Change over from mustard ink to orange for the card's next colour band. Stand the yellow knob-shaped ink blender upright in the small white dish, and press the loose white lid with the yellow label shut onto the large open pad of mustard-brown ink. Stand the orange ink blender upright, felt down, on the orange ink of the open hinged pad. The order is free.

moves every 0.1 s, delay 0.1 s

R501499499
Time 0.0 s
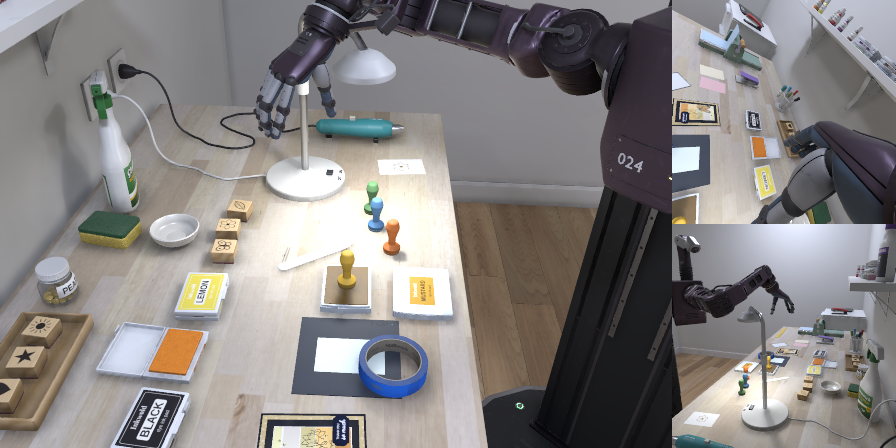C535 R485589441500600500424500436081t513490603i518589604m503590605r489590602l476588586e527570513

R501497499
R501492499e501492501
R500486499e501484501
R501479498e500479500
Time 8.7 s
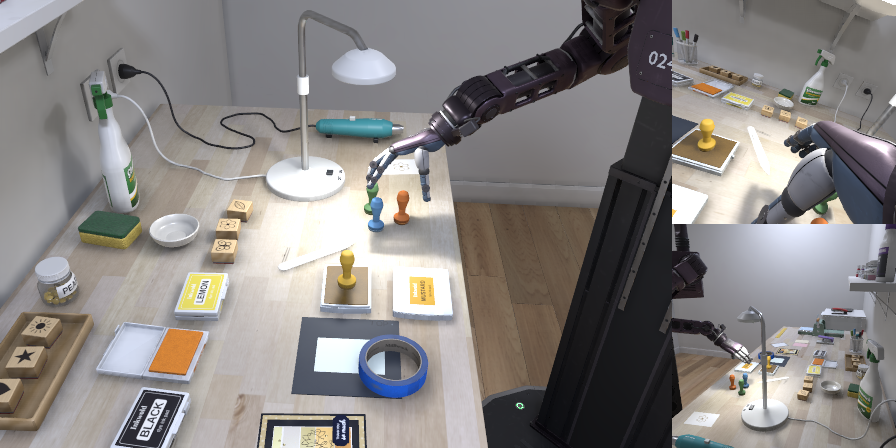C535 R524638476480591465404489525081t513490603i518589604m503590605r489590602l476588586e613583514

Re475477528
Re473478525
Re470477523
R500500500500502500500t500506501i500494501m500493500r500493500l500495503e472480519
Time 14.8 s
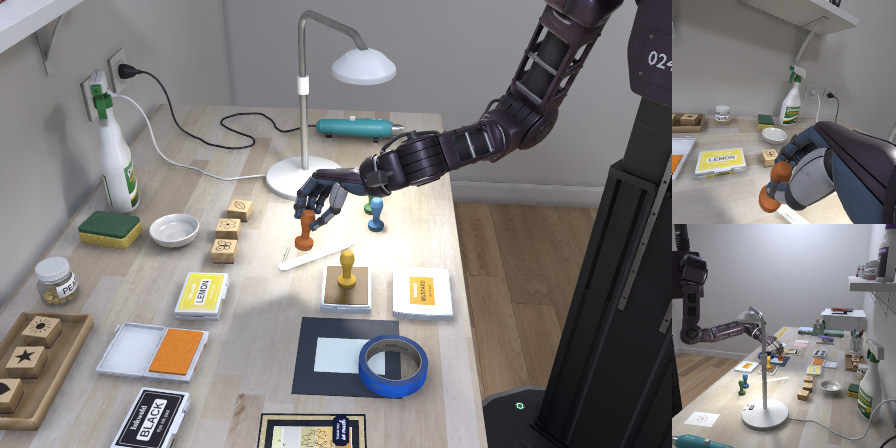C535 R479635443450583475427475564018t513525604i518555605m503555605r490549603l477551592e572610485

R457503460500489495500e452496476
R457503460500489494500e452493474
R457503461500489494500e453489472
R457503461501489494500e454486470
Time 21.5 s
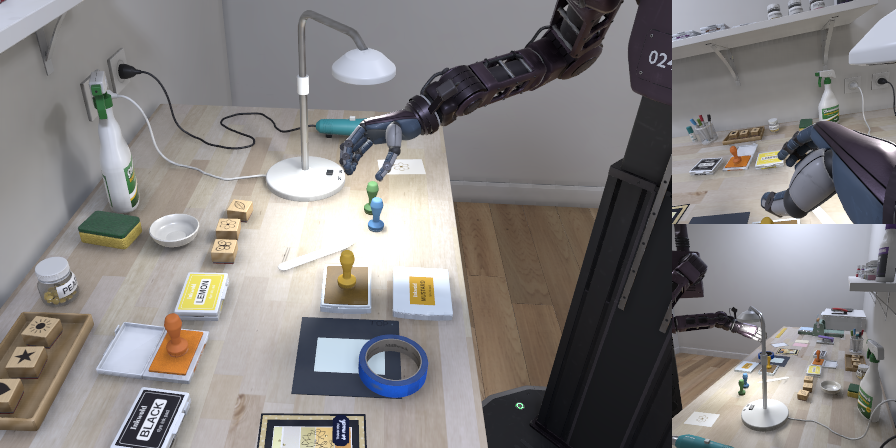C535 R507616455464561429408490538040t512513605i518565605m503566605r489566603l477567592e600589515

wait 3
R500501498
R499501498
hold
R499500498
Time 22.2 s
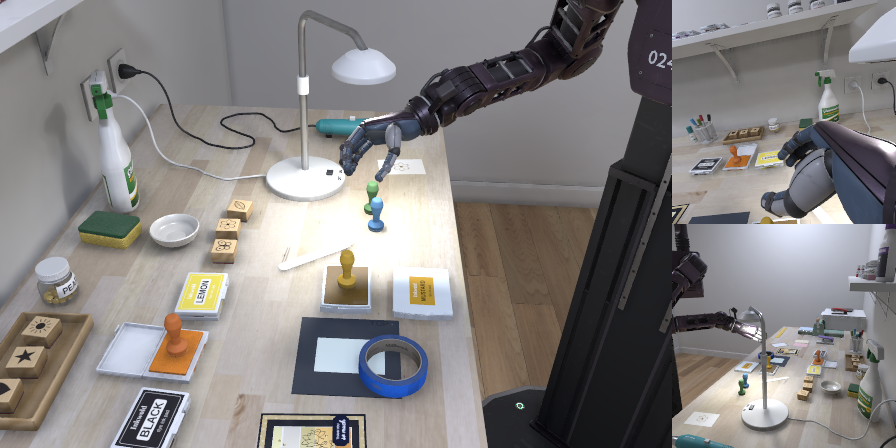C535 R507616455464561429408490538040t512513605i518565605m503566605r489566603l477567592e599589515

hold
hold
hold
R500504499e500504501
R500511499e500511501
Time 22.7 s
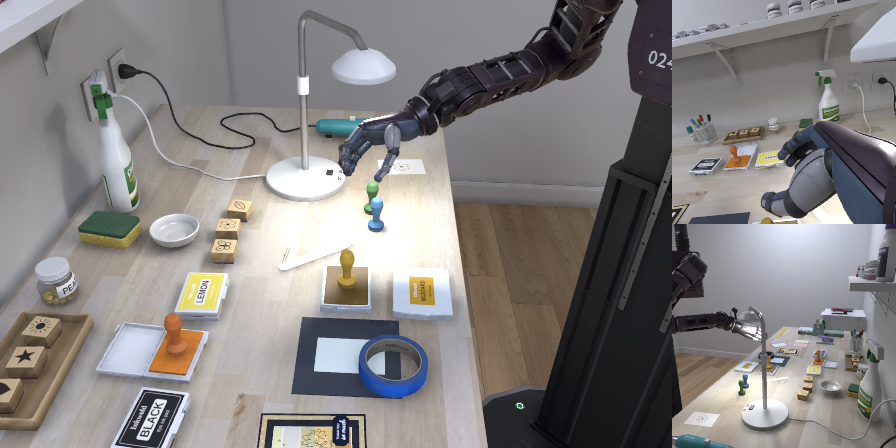C535 R507618455464561429408490538040t512513605i518565605m503566605r489566603l477567592e599590515

R500519499e500519500
R500525499e500523499
R500528498e501525498
R500527498e500524499
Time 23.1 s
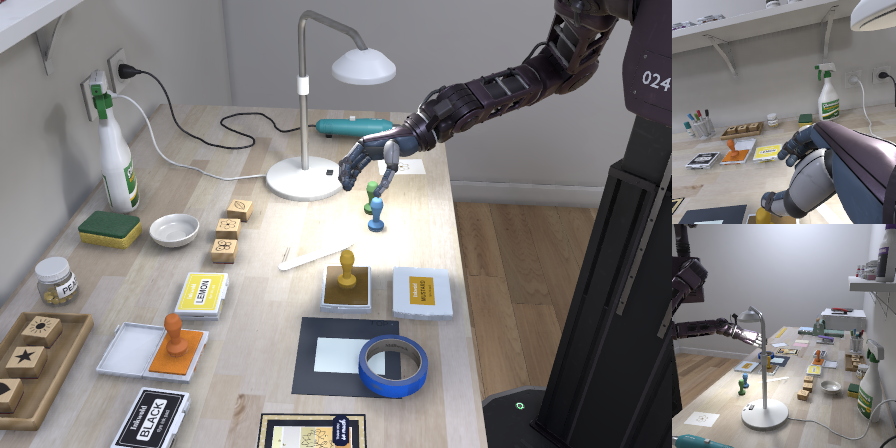C535 R507628455464561429408490538040t512513605i518565605m503566605r489566603l477567592e600598514

R500524499e500522500
R500521499e499521501
R500520499e499521501
R500518499e499521502
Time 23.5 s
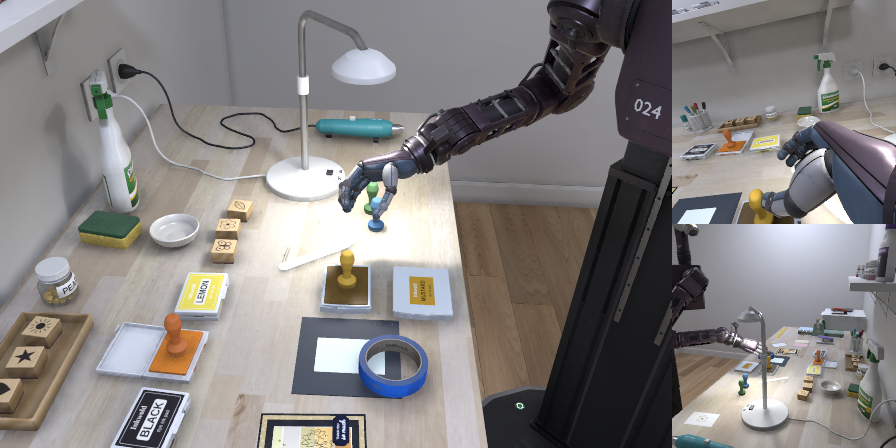C535 R507636455464561429408490538040t512513605i518565605m503566605r489566603l477567592e600607514

R500514499e498518503
hold
hold
hold
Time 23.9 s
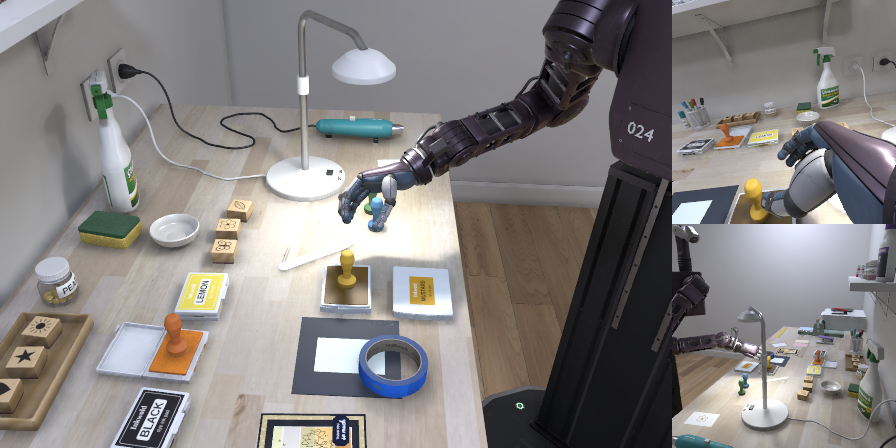C535 R506639455464561429408490538040t512513605i518565605m503566605r489566603l477567592e599612515

hold
hold
R496507490t500501500m500499500r500499500l500499500
R492514482
R489519477
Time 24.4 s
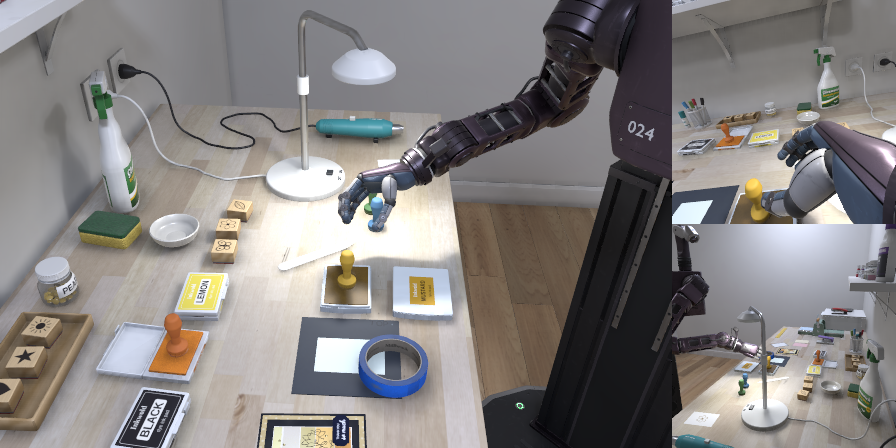C535 R505642451464561429408490538039t512514605i518565605m503565605r489565603l477567592e598616512

R489519477
R491517480
R493513484
R496507491
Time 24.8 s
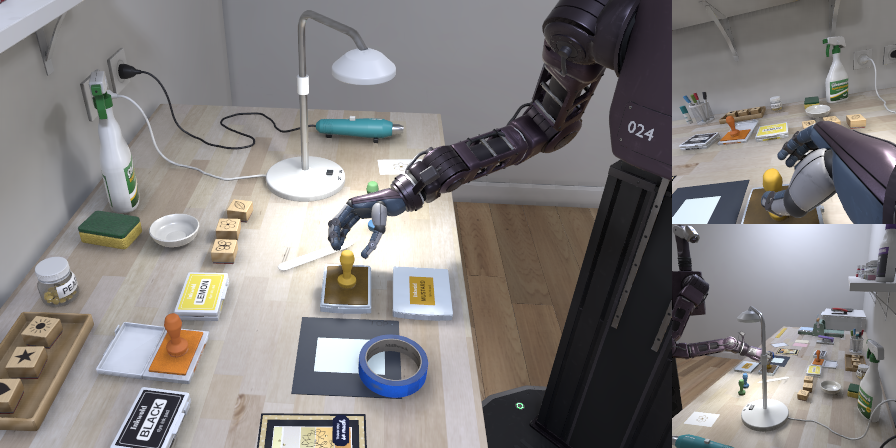C535 R501648444464561429408490538038t512514605i518565605m503565605r489565603l477566592e594623504

hold
hold
R501500499
hold
Rt500512500i500488500m500488500r500487500l500489500
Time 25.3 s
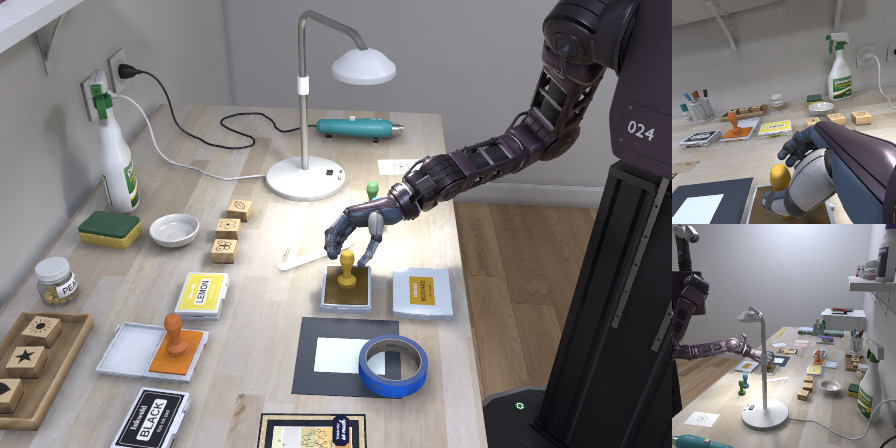C535 R501649443464561429408490538038t512514605i518565605m503565605r489565603l477566592e594624503

hold
Rt500509500i500491500m500491500r500494499l500492500
Rt501505499i500497499m501498499r500496499l500496500
Rt501507498i499498499m501499499r500497500l500496500
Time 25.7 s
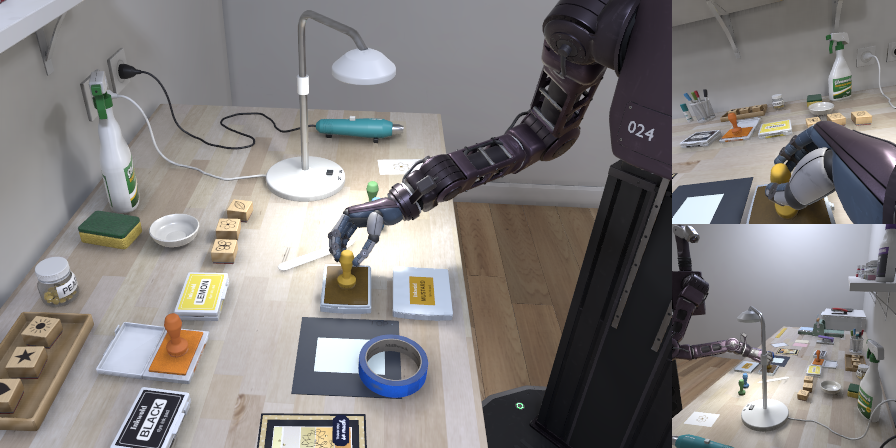C535 R501649443464561429408490538019t512523605i518554605m503556606r489555602l476556592e594623503

hold
Rt500507498i500496499m500496499r500496500l501496500
Ri500496499
hold
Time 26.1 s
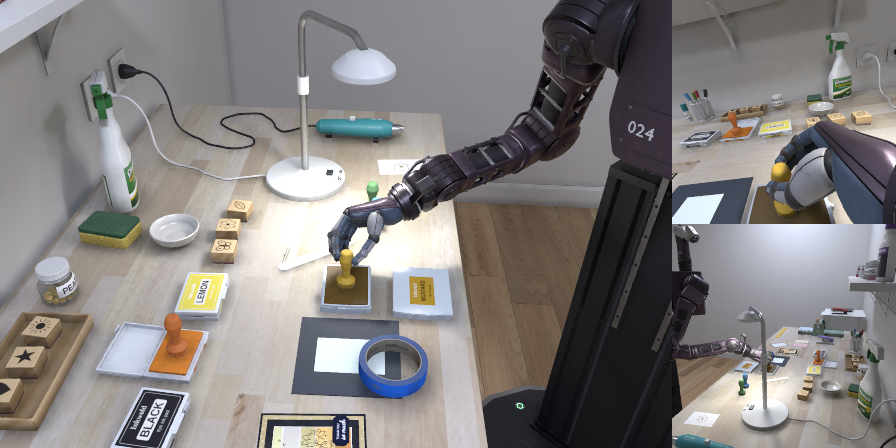C535 R501649443464561429408490538018t513525604i518554605m503556606r489549602l477551592e594623503

hold
R499490500
R496480500500501500500
R488476503500504500500
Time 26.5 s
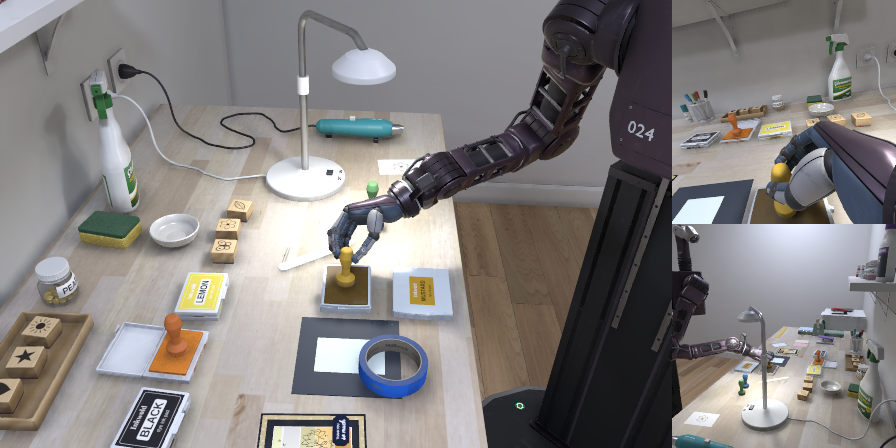C535 R500645443464561430408490539018t513525604i518554605m503556606r489549602l477551592e593623504

R480480506500508500500e484504497
R476488507500513500500
R475496507500517500500
R473502508500519500500
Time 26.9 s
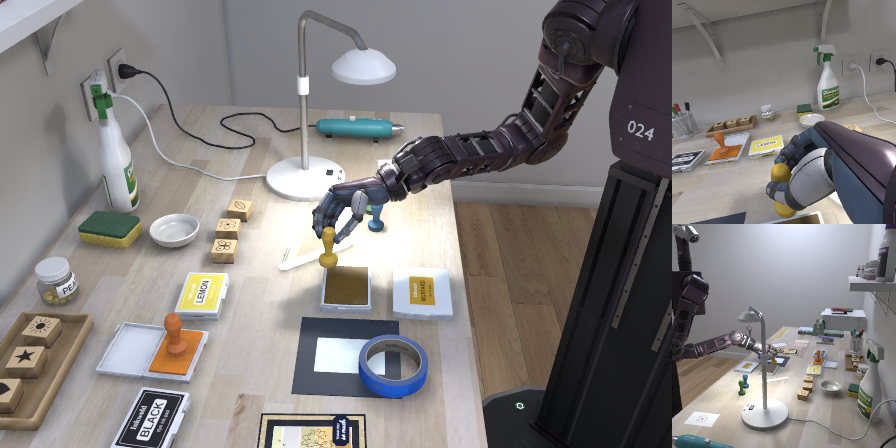C535 R490640447451561438418491556018t513525604i518554605m503556606r489549602l477551592e588627498

R469504509500519500500
R466505510501520500500e480517461
R465505511501520500500e475512467
R463503513500520500500e470509469
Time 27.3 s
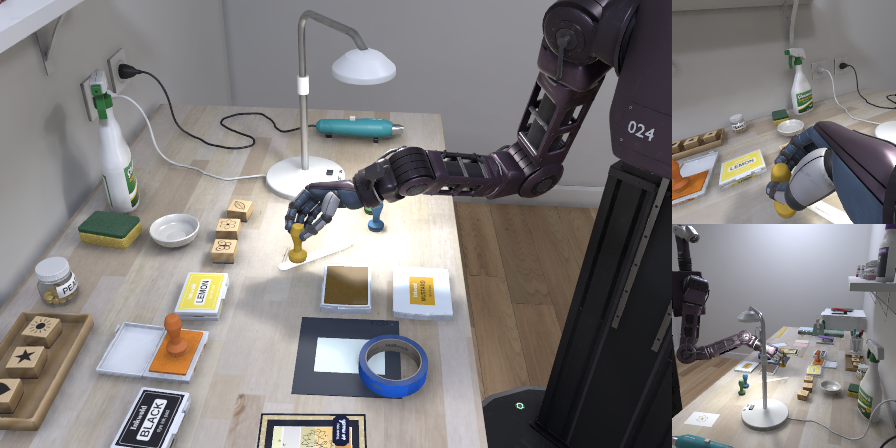C535 R477642452438561451433491574018t513525604i518554605m503556606r489549602l477551592e580634483

R460502515500519500500e467506468
R457500517500519500500e463502467
R454498519501519500500e458498469
R453496522501519500500e454493473
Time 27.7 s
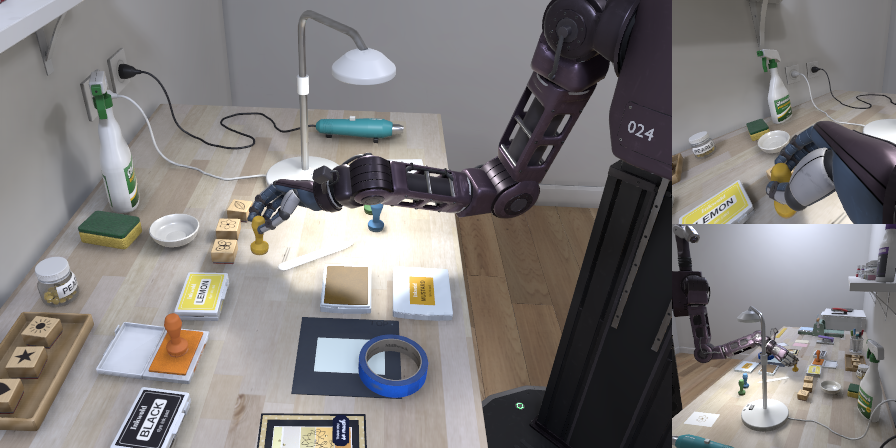C535 R457642461426561472458491590018t513525604i518554605m503556606r489549602l477551592e566635471

R452495523500519500500e452488476
R452494524500518500500e450482478
R452495523500518500500e448477480
R455495522501518501500
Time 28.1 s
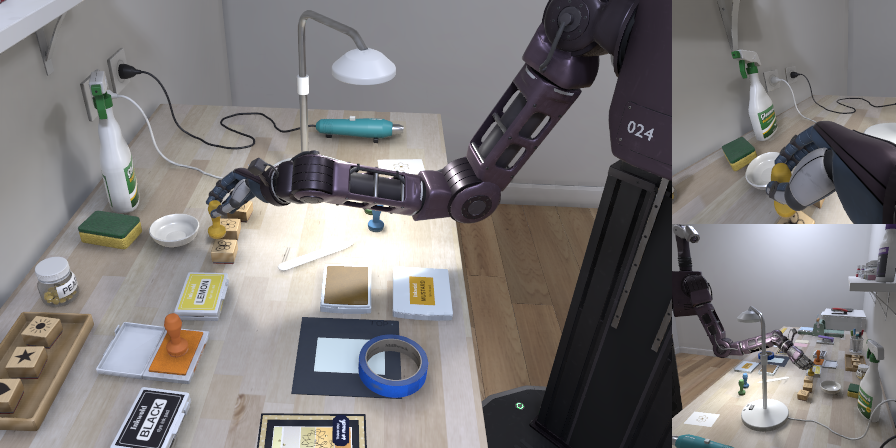C535 R440641470422562488478491597018t513525604i518554605m503556606r489549602l477551592e546629462

R459496519501518501500
R467497515501514500500
R475500512500510500500
R484504510
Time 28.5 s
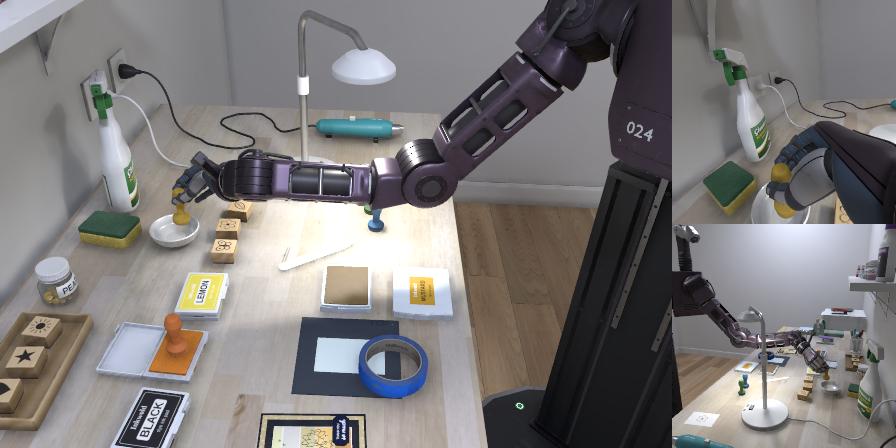C535 R426640477421561505498490600018t513525604i518554605m503556606r489549602l477551592e529616457

R490508507500502500500
R496506503
hold
hold
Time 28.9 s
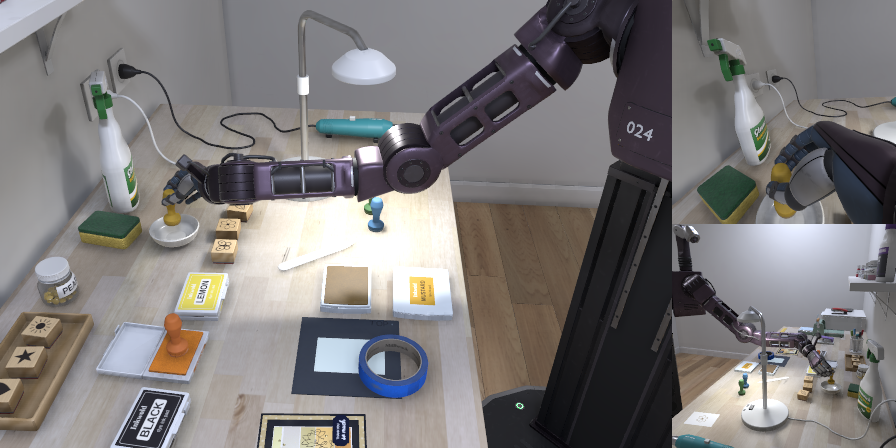C535 R423643479421561506500490600018t513525604i518554605m503556606r489549602l477551592e525612457

hold
hold
R501499500
R502498501
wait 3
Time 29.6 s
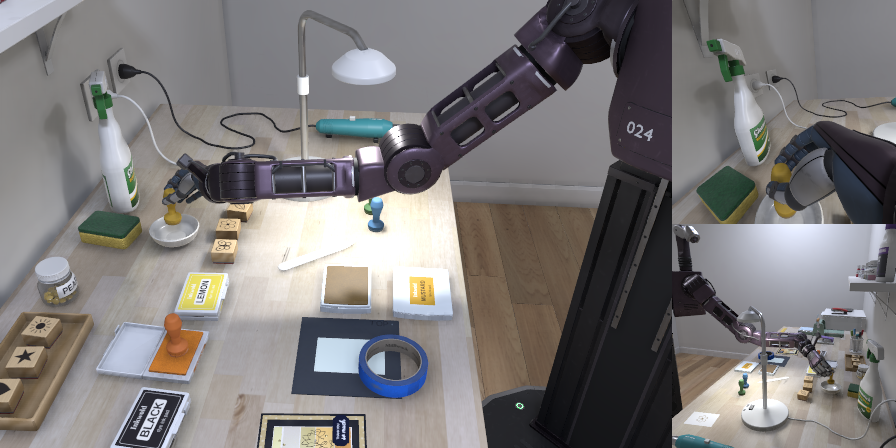C535 R423643479421561506500490600018t513525604i518554605m503556606r489549602l477551592e525613457

R500506500
R500513500
R500516500
R501516500
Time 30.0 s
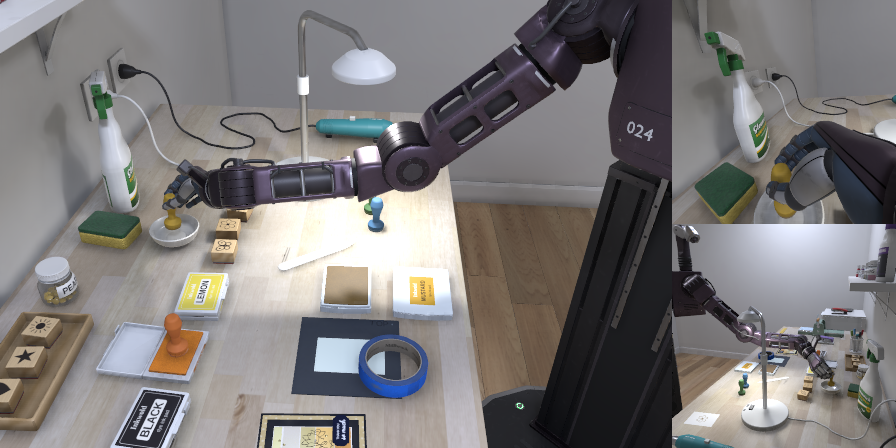C535 R423647479421561506500490600018t513525604i518554605m503556606r489549602l477551592e524611457

R501512500t499506498m500495498
R501508500
R502504500
R502501500
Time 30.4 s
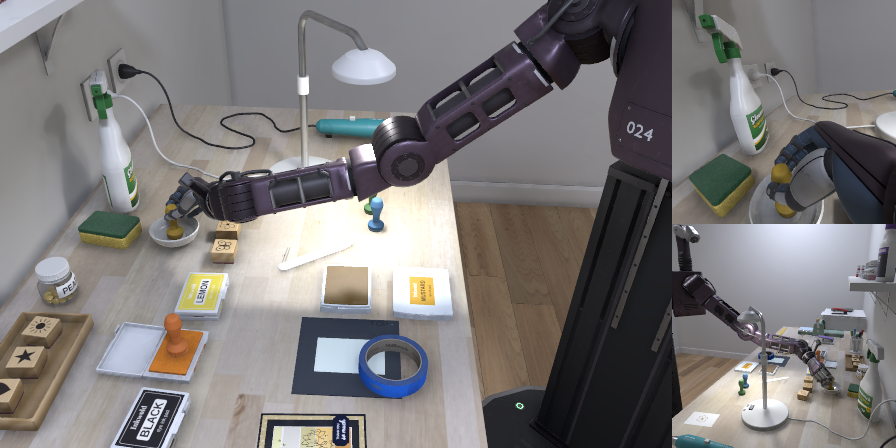C535 R422651479421561506500490600018t512524604i518554605m503555605r489549602l477551592e522609457

hold
hold
Rt500507499i500498500m500496499
Rt499500501i501507501m500500499r500501500
Rt497482502i501527499m500514500r500509502l499505500
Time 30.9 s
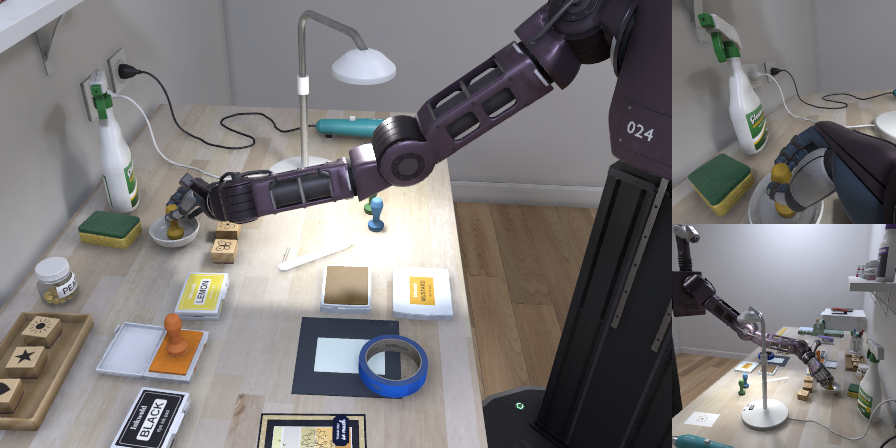C535 R423651480421561506500490600019t512524604i518555605m503556605r489549602l477551592e522609457

Rt498461496i501542493m500537496r499533500l497517500
Rt501450486i499545486m500549488r500547494l496540491
Rt502463486r500548486l498545482
Rt500479487m501519491l499536479
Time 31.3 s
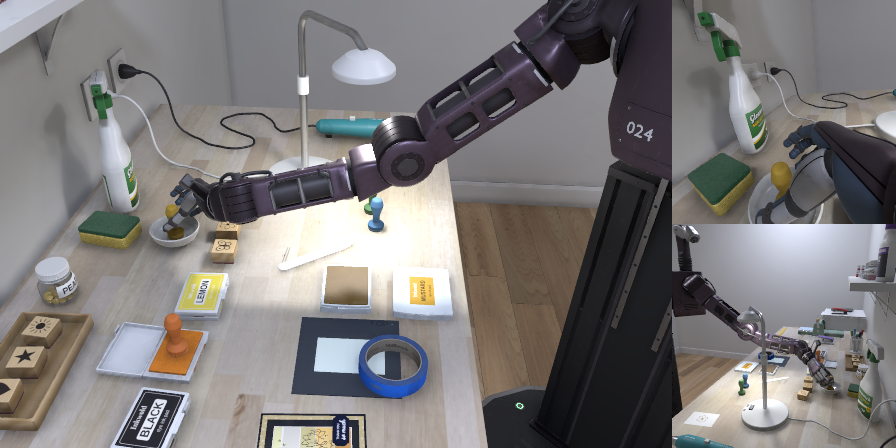C535 R423651479421562506500490600081t511483599i518599597m503596600r489587601l473578590e522610457

Rt501491493i500507495m501509495r501515491l501517485
Rt501496496m500505497r500507495l501507492
R501498500r500504497
R501494500e499494501
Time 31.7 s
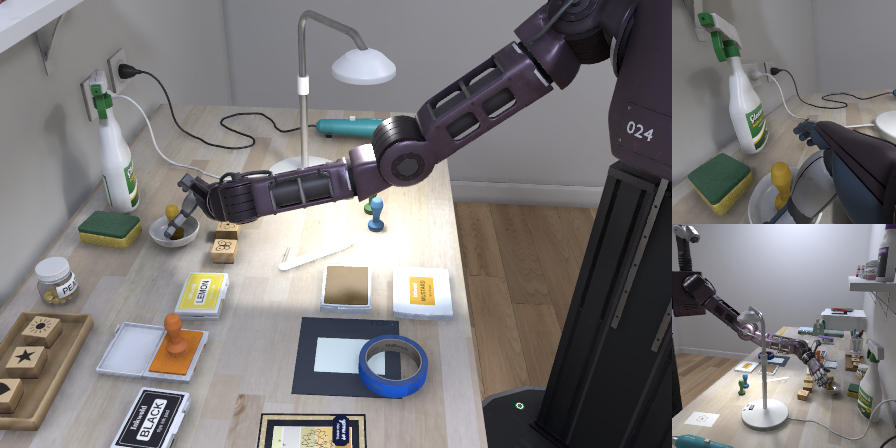C535 R423651479421562506500490600081t513469589i518610590m503610592r489610589l475604571e522610457

R501486500e499486501
R502478500e500481501
R502472500e502480501
R502472499e502480500
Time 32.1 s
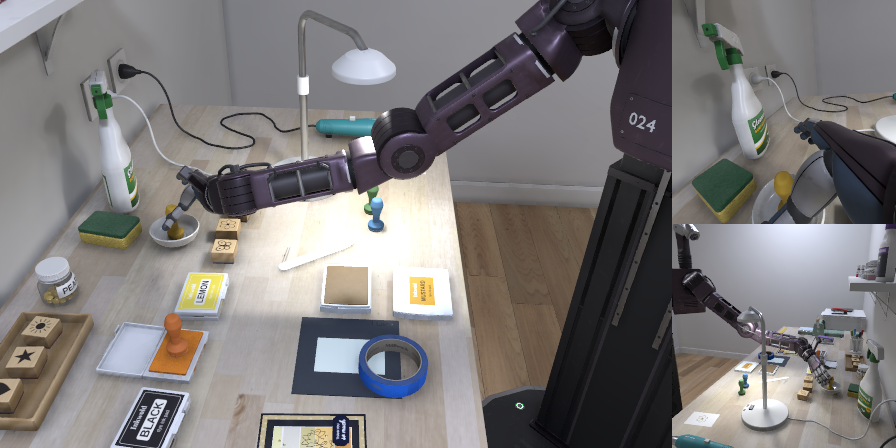C535 R422645480421561506500490600081t513469589i518610590m503611591r489611588l474605570e522603457

R501474499e501479500
R501479500e499478500
R501480500e499478501
R502480500e499478501
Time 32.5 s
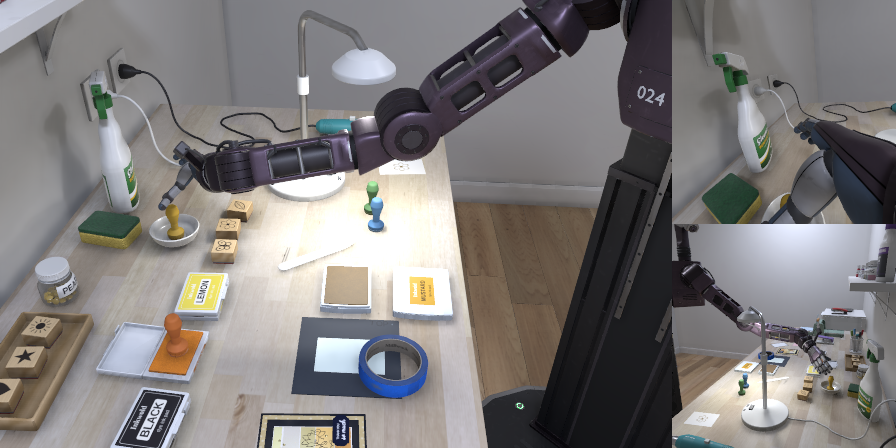C535 R422636479421562506500490600081t513469589i518610590m503611591r489611588l474605570e523595457

R502483500e497475500
Re497482500
hold
hold
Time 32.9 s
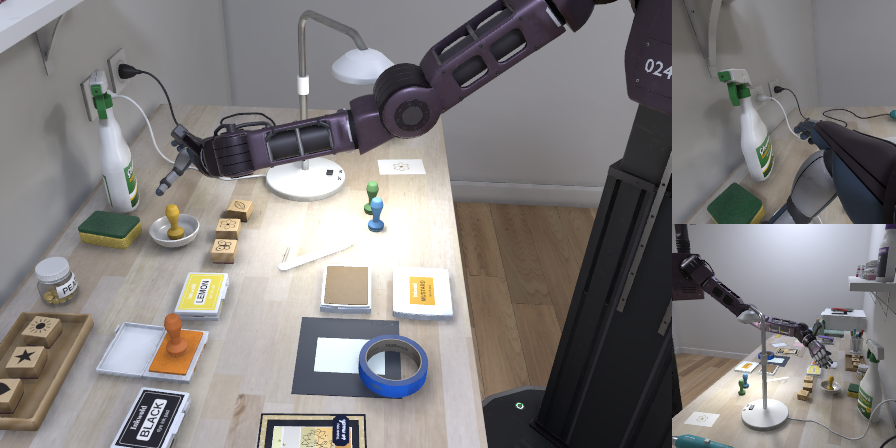C535 R423631479421561506500490600081t513469589i518610590m503611591r489611588l474605570e522589457

hold
hold
hold
R511500495500497498500t500506506i500489508m500489508r500489508l501496505
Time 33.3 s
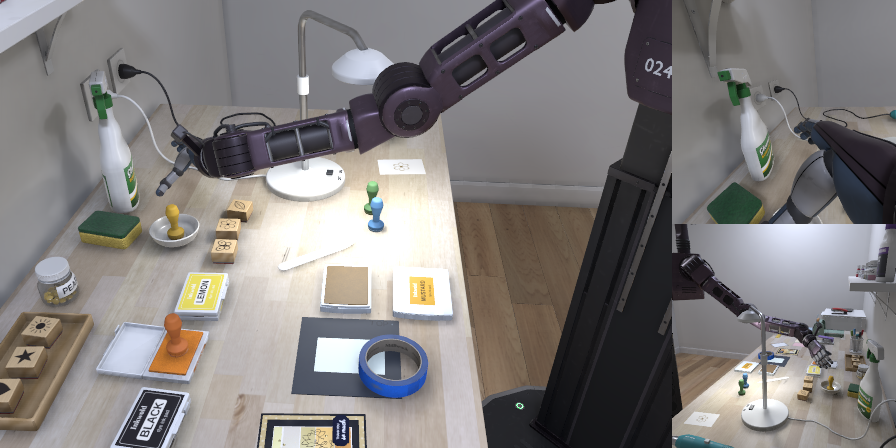C535 R423631480421561506500490600081t513469589i518610590m503611591r489611588l474605570e522589457

R523502490501494495500t500509508i500495504m500495504r500494505
R536504485502490492500t500509506i500496503m500497501r500494504l501496505
R544504482502488490500t500499499i500496503m500496503r500496503l501496504
R549506480502487489500t500499499l501496504
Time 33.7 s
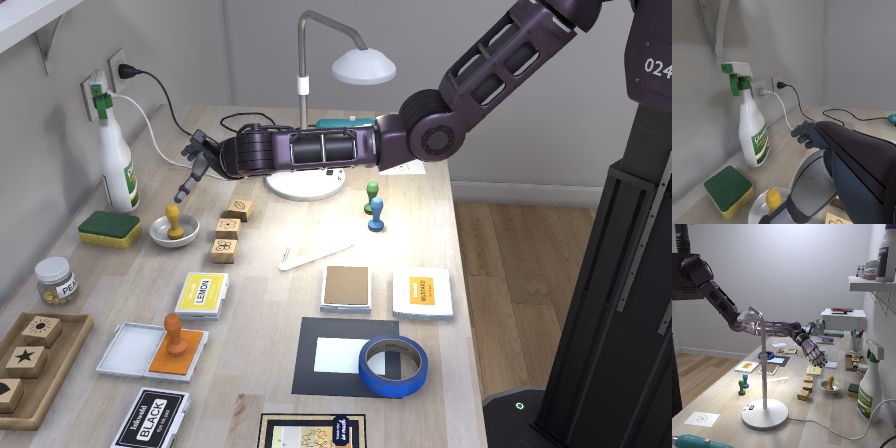C535 R435633474428569498487489599081t513477596i518603595m503604595r489603594l476600576e537603458

R550506479503486489500
R549507478503486489500t500503501
R548507477503486489500t500504502e539516510
R549507477503486488500t500506504i500497502m500498501e537512511
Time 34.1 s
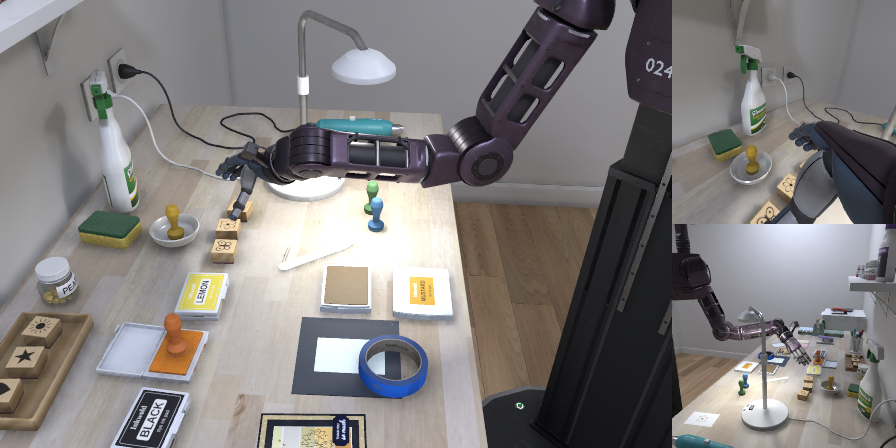C535 R455636465441580488467490594081t513477596i518599598m503600599r489600596l476597579e556613461

R548507478503486488500t500518507i500489504m500493502e535510510
R548508478503486488500t500502501i500499500m500499500e534508510
R546507480503486490500t500497498i500503498m500502499e532506512
R542506483505485492500
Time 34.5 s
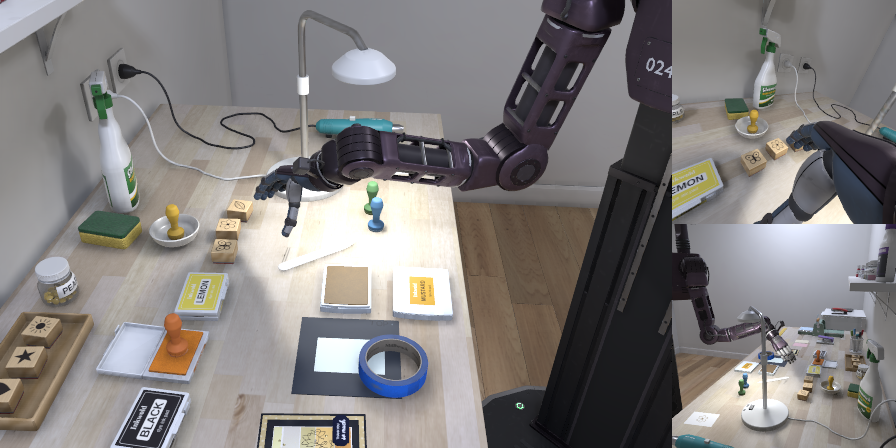C535 R477640455459589481446493584081t513482599i518597599m503599600r489600596l476597579e570616465

R538506486506483493500i500503499
R535506489507483494500t500498500
R535506489507483495500
R536505489507483495500
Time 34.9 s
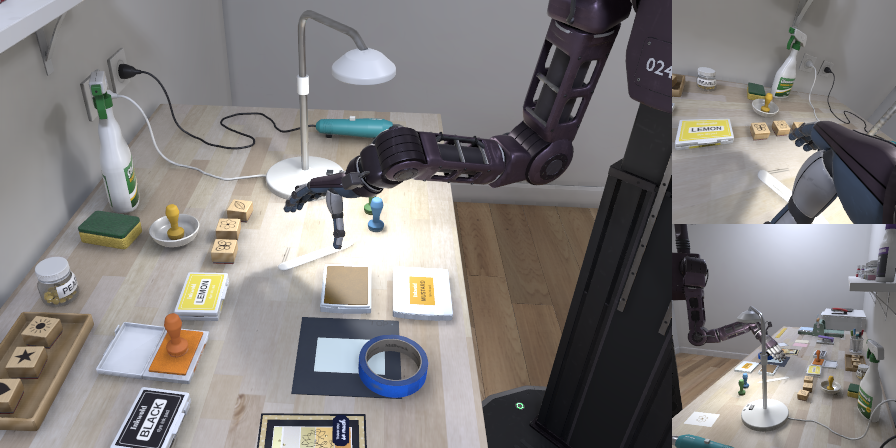C535 R490642451470594482429491570081t513480598i518599598m503600599r489600596l476597579e581616472

R536505489507482495500e522495523
R536506490507482495500e519493524
R535506489507483495500
R535506489506483494500
